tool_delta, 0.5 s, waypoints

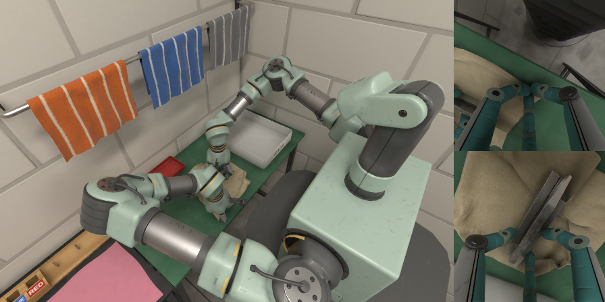R -51 783 634, 0 100 0, -81 0 58, 47, tips 0 -32 147, 26 17 147, -26 17 147. L -38 784 457, 13 98 16, 29 12 -95, 2, tips 0 11 144, 6 -3 142, -7 -5 143. Base. Camera 1625, -2 72 70, 100 3 0

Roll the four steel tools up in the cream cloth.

R500500500500500500485t500525490i492485495m510482494 L500500500500500500528t500513503i516490505m486493503 B500500500
